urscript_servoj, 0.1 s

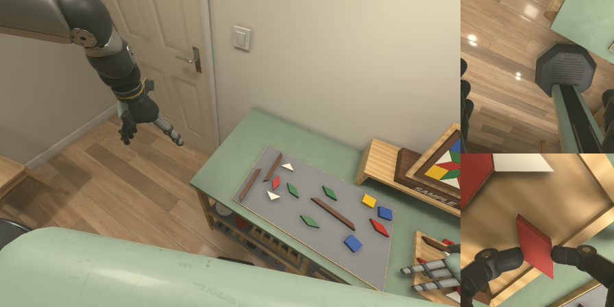R joints 50 95 -95 92 -43 7 -30, 282 -617 23, 4 9 -100, -47 88 6, 23, tips 0 -22 129, 23 103 129, 0 20 131, -23 103 129. L joints -31 134 33 127 -61 25 -112, 427 286 321, 0 0 -100, 0 -100 0, 126, tips 0 76 145, 23 -74 147, 0 -74 147, -23 -74 147. Torso joints 865. Base. Camera 125 11 731, 57 10 -82, 17 -99 0
servoj([0.8787, 1.6617, -1.6517, 1.5984, -0.7585, 0.1286, -0.5313]) # right
rq_move(208) # right
set_thumb([0.000, -0.022, 0.129]) # right
set_index([0.023, 0.103, 0.129]) # right
set_middle([0.000, 0.020, 0.131]) # right
set_ring([-0.023, 0.103, 0.129]) # right
servoj([-0.5411, 2.3432, 0.5816, 2.2238, -1.0680, 0.4320, -1.9492]) # left
rq_move(0) # left
set_thumb([0.000, 0.076, 0.145]) # left
set_index([0.023, -0.074, 0.147]) # left
set_middle([0.000, -0.074, 0.147]) # left
set_ring([-0.023, -0.074, 0.147]) # left
set_torso([0.865])
set_base([0.000, 0.000, 0.0000])

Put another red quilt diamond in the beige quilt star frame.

servoj([0.8786, 1.6610, -1.6520, 1.5975, -0.7582, 0.1290, -0.5315]) # right
rq_move(239) # right
set_thumb([0.000, -0.022, 0.128]) # right
set_index([0.023, 0.101, 0.130]) # right
set_middle([0.000, 0.017, 0.129]) # right
set_ring([-0.023, 0.102, 0.130]) # right
set_base([0.000, 0.000, 0.0002])
